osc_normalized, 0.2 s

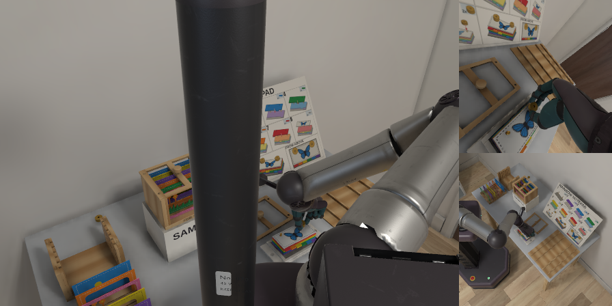R 483 22 51, 0 1 -100, 88 -48 0, 14, tips 11 33 123, 24 61 125, 6 63 124, -9 40 59, -21 39 54. Base. Camera -286 121 811, 81 10 -57, 12 -99 -1

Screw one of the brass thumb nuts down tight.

[0.000, 0.002, 0.000, -0.006, 0.009, -0.228, 1.00, 0.011, -0.001, 0.001, -0.003, -0.007, -0.003, 0.000, 0.000, 0.000, -0.006, 0.006, -0.004, -0.002, 0.005, -0.007, 0.000, 0.000, 0.000]
